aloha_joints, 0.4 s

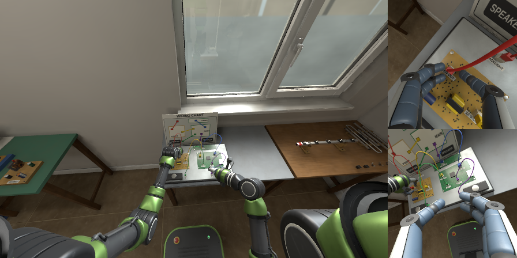R joints 4 -31 144 47 -70 91, 404 -155 1004, 61 5 -79, -22 -95 -23, 27, tips 0 -23 146, 12 22 146, -12 21 147. L joints -16 10 83 8 -55 129, 611 111 812, 26 31 -91, 58 -81 -11, 25, tips 0 21 145, 12 -22 147, -12 -20 146. Torso joints 664. Base. Camera 111 -6 1668, 67 -5 -74, -7 -100 0
[-0.275, 0.179, 1.447, 0.143, -0.952, 2.255, 0.20, 0.000, 0.021, 0.145, 0.012, -0.022, 0.147, -0.012, -0.020, 0.146, 0.070, -0.534, 2.513, 0.819, -1.227, 1.590, 0.21, 0.000, -0.023, 0.146, 0.012, 0.022, 0.146, -0.012, 0.021, 0.147, 0.664, 0.000, 0.000, 0.000]

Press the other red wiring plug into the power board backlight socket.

[-0.276, 0.151, 1.530, 0.137, -1.005, 2.265, 0.21, 0.000, 0.022, 0.145, 0.012, -0.022, 0.147, -0.012, -0.022, 0.147, 0.070, -0.535, 2.513, 0.819, -1.226, 1.590, 0.22, 0.000, -0.023, 0.146, 0.012, 0.021, 0.146, -0.012, 0.022, 0.147, 0.664, 0.000, 0.000, 0.000]
